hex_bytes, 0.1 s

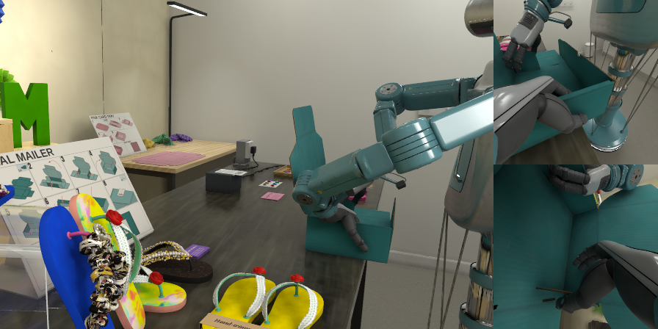R 310 376 1307, -29 87 39, -80 0 -60, 70, tips 15 3 124, 22 88 125, 4 88 125. L 316 403 1060, 53 80 -30, -40 -8 -91, 6, tips 18 -36 124, 21 -57 125, 4 -58 124. Base. Camera 1337, 1 19 98, 100 -4 0

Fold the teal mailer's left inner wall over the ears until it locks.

7E97AB7DC79E80C73846C800800800800800800800800800800800800800800800FFF800800800800800800800800800800800800
